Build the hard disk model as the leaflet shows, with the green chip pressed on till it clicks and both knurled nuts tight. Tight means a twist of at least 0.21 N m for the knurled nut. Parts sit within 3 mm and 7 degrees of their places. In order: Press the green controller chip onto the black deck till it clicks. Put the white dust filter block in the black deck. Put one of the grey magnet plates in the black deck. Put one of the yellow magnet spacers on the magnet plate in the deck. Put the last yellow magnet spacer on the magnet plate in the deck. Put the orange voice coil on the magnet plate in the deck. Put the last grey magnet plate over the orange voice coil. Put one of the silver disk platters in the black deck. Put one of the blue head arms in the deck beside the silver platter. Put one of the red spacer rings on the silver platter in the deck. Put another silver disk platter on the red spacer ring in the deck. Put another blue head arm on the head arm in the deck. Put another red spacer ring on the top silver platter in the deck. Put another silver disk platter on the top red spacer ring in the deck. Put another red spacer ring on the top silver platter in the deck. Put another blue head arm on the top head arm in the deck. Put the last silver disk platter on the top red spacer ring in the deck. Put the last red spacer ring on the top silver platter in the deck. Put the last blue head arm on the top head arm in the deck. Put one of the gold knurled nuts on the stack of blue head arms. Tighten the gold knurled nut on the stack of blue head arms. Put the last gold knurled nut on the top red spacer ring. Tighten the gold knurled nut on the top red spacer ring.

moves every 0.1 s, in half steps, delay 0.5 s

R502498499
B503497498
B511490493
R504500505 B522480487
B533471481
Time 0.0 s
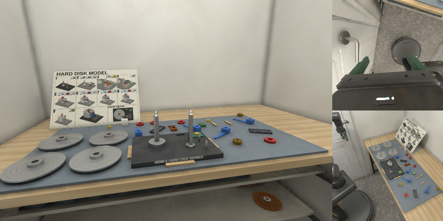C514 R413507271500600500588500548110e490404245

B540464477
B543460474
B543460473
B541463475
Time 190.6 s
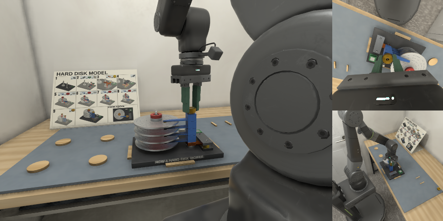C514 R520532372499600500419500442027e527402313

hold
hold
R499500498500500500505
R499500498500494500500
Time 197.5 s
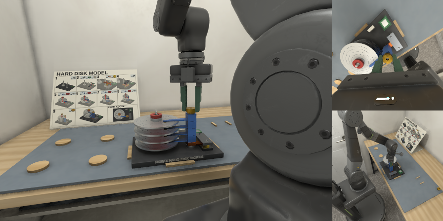C514 R520531372500600500584500446027e527402313

R502500499500606500500
R502500499500604500500
R502500499500604500500
R502500499500598500500
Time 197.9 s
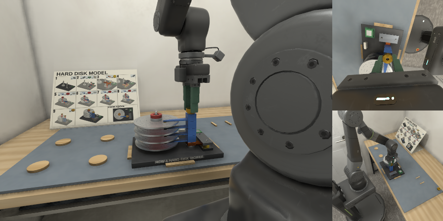C514 R520531372500600499521500402027e527402313

R502500499500562500500
hold
hold
R502500499500500500500
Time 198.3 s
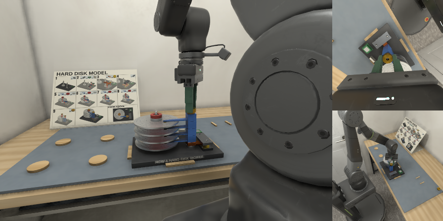C514 R520531372499600500445500416027e527402313

hold
R502500499500500500515
R502500499500498500510
hold
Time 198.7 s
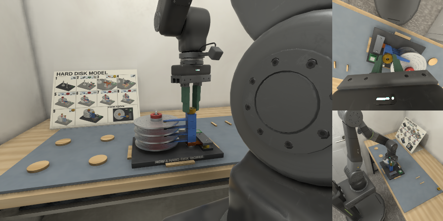C514 R520531372499600500418499442027e527402313

hold
R499500498500500500500
hold
R500498500500492500500
R500498500500456500500
R500500500500418500500
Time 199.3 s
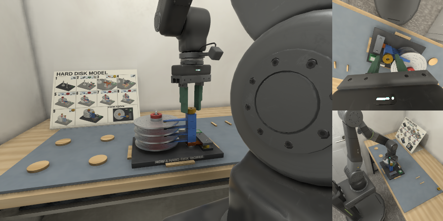C514 R520532372499600500419499442037e527402313

R499500498500400500500
R499500498500396500500
R501498498500394500500
R502498499500394500500
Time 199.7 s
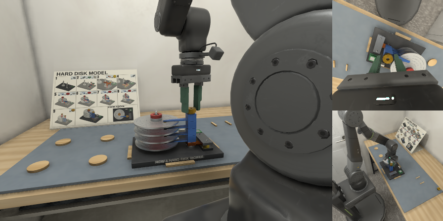C514 R520531372499600500427499431037e527402313

R500500500500396500500
R500500500500396500500
R499500498500396500500
R501498498500396500500
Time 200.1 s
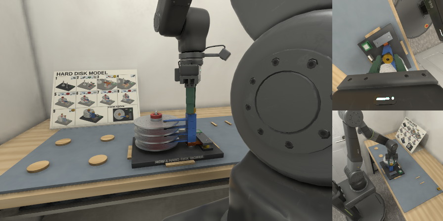C514 R520532372500600500496500400037e527402313

R500498500500396500500
R500500500500396500500
R500500500500396500500
R501500498500396500500
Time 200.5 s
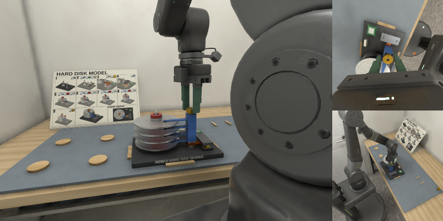C514 R520532372500600500567500426037e527402313

R501500498500394500500
R500500500500394500500
R500498500500396500500
R500498500500396500500
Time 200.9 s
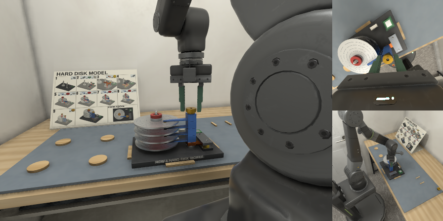C514 R520532372501600500600499495037e527402313

R501500498500396500500
R499500498500396500500
R499500498500396500500
R500498500500396500500
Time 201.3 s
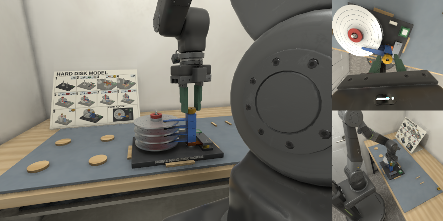C514 R520532372500600500574500567037e527402313

R502500499500396500500
R500500500500394500500
R499500498500394500500
R499498498500396500500
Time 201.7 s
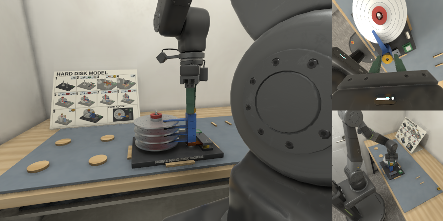C514 R520532372500600500505500600037e527402313

R499498498500396500500
R500500500501402502500
R500500500501440502500
R502500499500478500500
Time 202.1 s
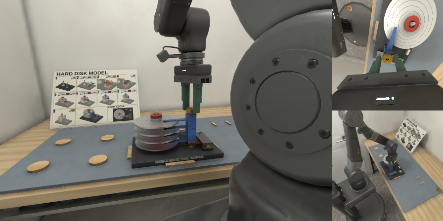C514 R520532372500600500432500574037e527402313

hold
hold
R499498498502502499479
hold
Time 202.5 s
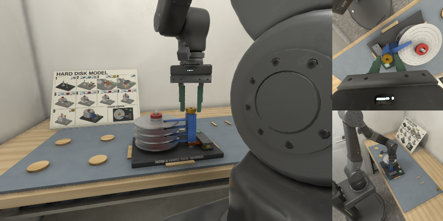C514 R520532372499600500402499518037e527402313

hold
hold
hold
R500500500
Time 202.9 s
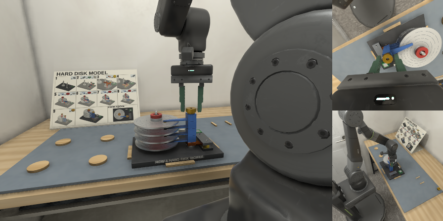C514 R520532372500600500401500516037e527402313

R500500500500506500500
R500500500500544500500
R500500500500582500500
R500500500500600500500
R500500500500604500500
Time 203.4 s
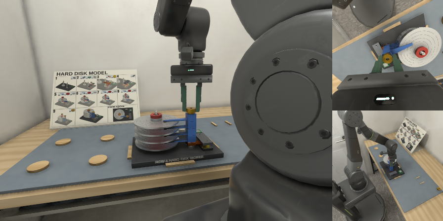C514 R520531372500600501401500517027e527402312

R500500500500606500500
R500500500500606500500
R500500500500604500500
R500500500500604500500
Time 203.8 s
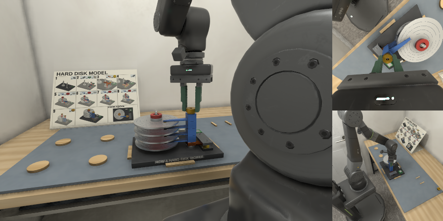C514 R520531372500600501416500555027e527402312

R500500500500604500500
R500500500500604500500
R501500502500606500500
R501500502500606500500
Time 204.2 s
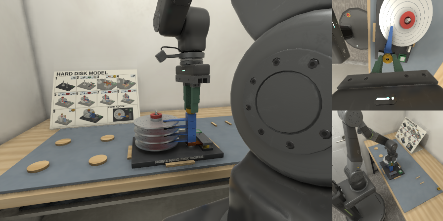C514 R520531372500600500480500598027e527402312

R501500502500604500500
R501500502500604500500
R501500502500604500500
R501500502500606500500
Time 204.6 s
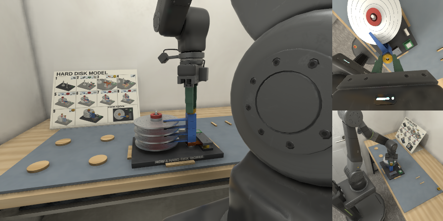C514 R520532372500600500555500584027e527402313

R501500502500606500500
R501500502499604498500
R501500502499604498500
R501500502502604499500
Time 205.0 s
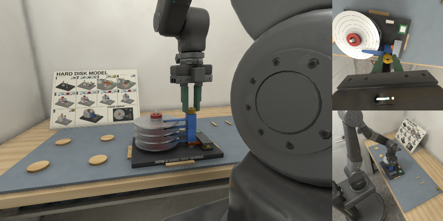C514 R520532372500600500598500521027e527402313

R502500501502604499500
R502500501500606500500
R502500501499606498500
R502500501499604498500
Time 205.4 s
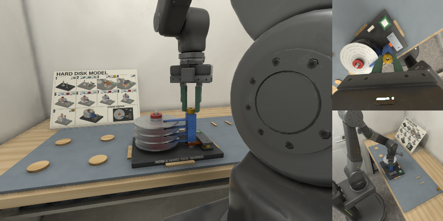C514 R520532372500600499584499445027e527403313

R502500499499604498500
R502500499500604500500
R502500499500604500500
R502500499499598498500
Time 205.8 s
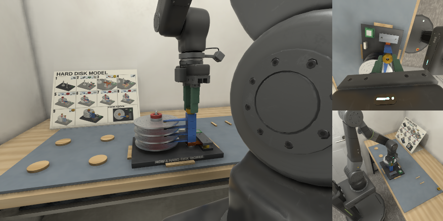C514 R520532372499600499520499402027e527403313

R502500499499562498500
R502500499500522500500
hold
hold
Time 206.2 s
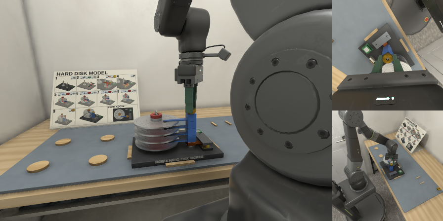C514 R520532372499600500445499416027e527402313

R500500500500500500514
R500500500500500500510
hold
hold
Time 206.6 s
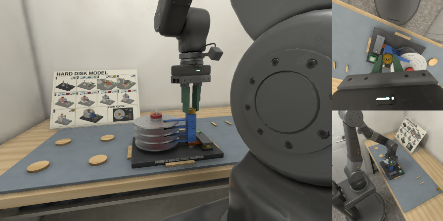C514 R520532372499600500418499442027e527402313

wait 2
R501500498500476500500
R501500498500434500500
R500498500500406500500
R500498500500396500500
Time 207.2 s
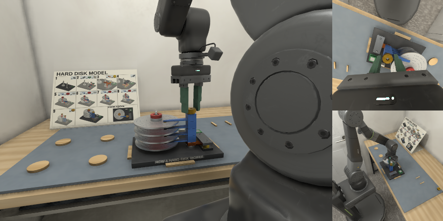C514 R520532372499600500418499442037e527403313

R499500498500396500500
R501500498500396500500
R502500499500396500500
R500498500501396502500
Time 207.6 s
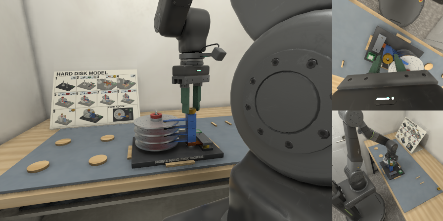C514 R520532372500600499441499420037e527403313

R499498498501394502500
R501500498500394500500
R502500499500396500500
R500500500500396500500
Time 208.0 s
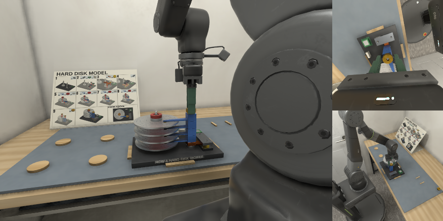C514 R520532372500600499515499401037e527403313

R499500498500396500500
R499500498500396500500
R500498500500396500500
R500498500500396500500
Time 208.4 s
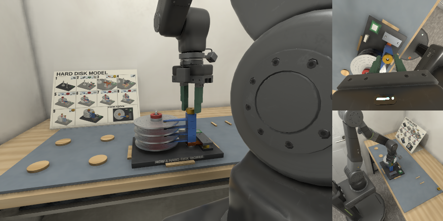C514 R520532372500600500581500441037e527403313

R501500498500396500500
R501500498500394500500
R500500500500394500500
R500498500500396500500
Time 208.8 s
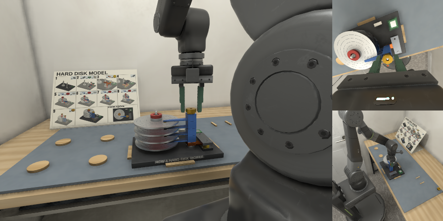C514 R520532372500600500599500515037e527403313

R500498500500420500500
R499500498500460500500
hold
hold
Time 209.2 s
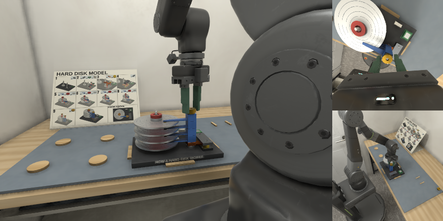C514 R520532372500600500559500581037e527402313

R502498499
R502498499502502499479
hold
R499500498500500500500
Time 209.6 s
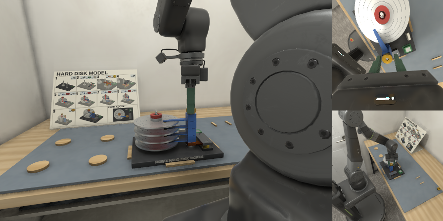C514 R520532372500600500516500599037e527403313

hold
hold
hold
R500500500500522500500
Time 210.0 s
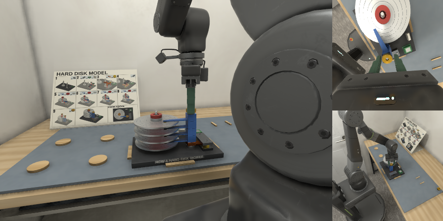C514 R520532372501600501517499599037e527402313

R500500500500562500500
R500500500500588500500
R500500500500596500500
R500500500500598500500
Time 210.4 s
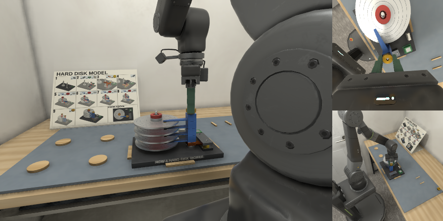C514 R520532372500600500517500599027e527402313

R500500500500600500500
R500500500500600500500
R500500500500598500500
R502500499500598500500
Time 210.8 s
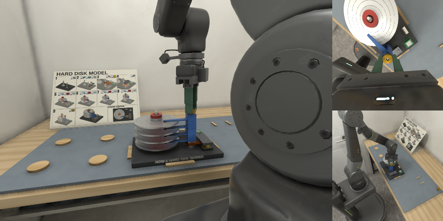C514 R520532372501600500560500580027e527402313

R502500499500600500500
R502500499500600500500
R502500499500598500500
R502500499499598498500
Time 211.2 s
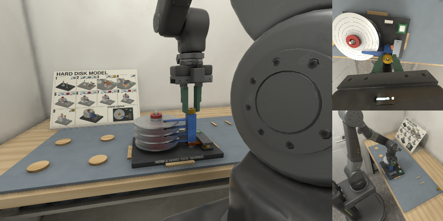C514 R520532372500600500598500518027e527403313

R502500499499598498500
R502500499500600500500
R502500499500600500500
R502500499500576500500
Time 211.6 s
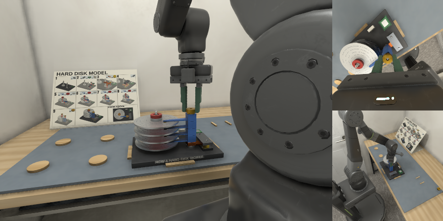C514 R520532372500600500584500447027e527403313

R502500499500536500500
hold
hold
R502500499500516500500
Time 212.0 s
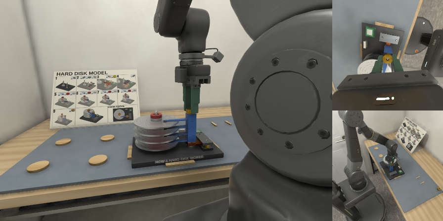C514 R520532372500600500526500403027e527403313

R502500499500534500500
R502500499500540500500
R502500499500540500500
R502498499500540500500
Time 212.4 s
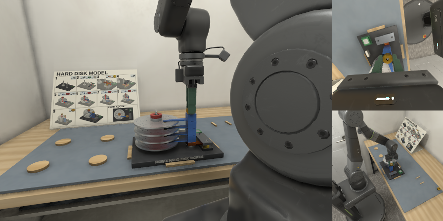C514 R520532372500600500501500400027e527403313

R502498499500540500500
R502498499500540500500
R502498499500538500500
R502498499500526500500
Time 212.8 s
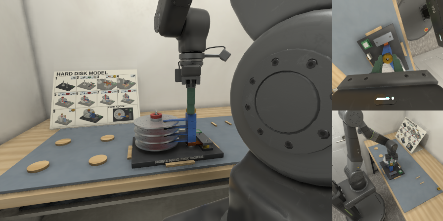C514 R520532372499600500478500403027e527403313

R500500500500498500500
hold
R502500499500494500500
hold
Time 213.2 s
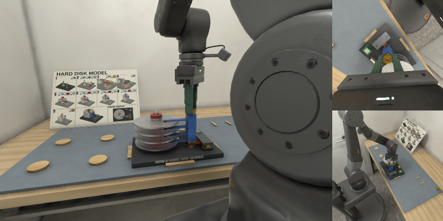C514 R520532372499600500451500413027e527402313

hold
R502500499500502500500
R502500499500506500500
R502500499500510500500
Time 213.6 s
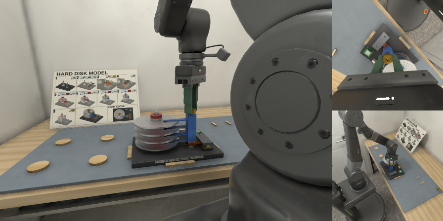C514 R520532372499600500448500415027e527402313

R500500500500512500500
hold
hold
R500500500500504500514
hold
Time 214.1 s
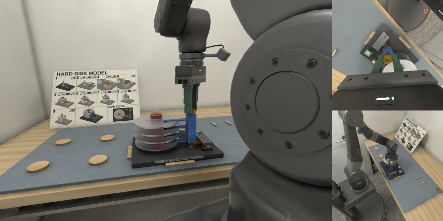C514 R520532372499600500446499416027e527402313

hold
hold
hold
hold
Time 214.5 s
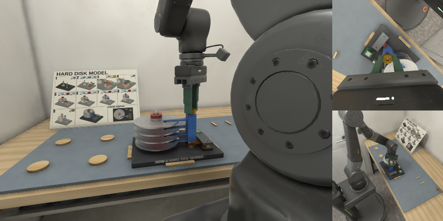C514 R520532372499600500443499418027e527403313

R501494498
R504476501
R511460509500498500500
R534464538500492500500
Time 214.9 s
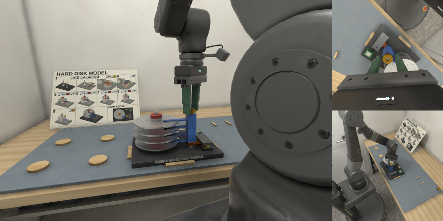C514 R520532372499600500442499418041e527403313

R558480567500484500500
R574500585500466500500
R577512589500450500500
R577520589502438499500
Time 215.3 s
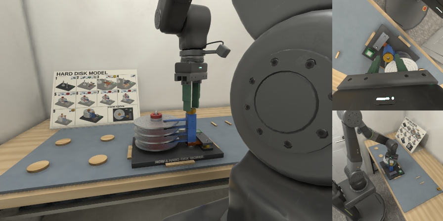C514 R521527373499600500443499418041e529402310

R577522589502432499500
R578526586501432498500
R576528587501432498500
R576530587502432499500
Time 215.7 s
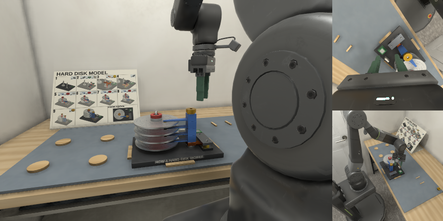C514 R535526390499600499463499407041e531405322

R576530587502432499500
R576532585502432499500
R574532585502432499500
R574534585502432499500
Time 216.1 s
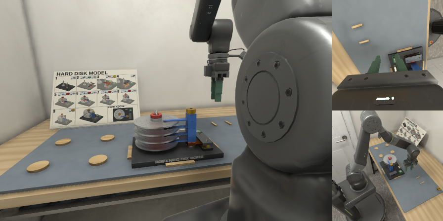C514 R551532410499600499513500401041e536413341

R573534583502432499500
R573536583502432499500
R573536582502436499500
R567536577502452499500
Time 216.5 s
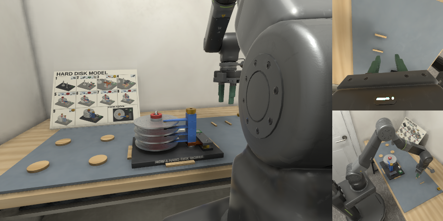C514 R568539429499600499560500420041e544425358

R562536572502468499500
R550532561501482498500
R540528547
R528522532
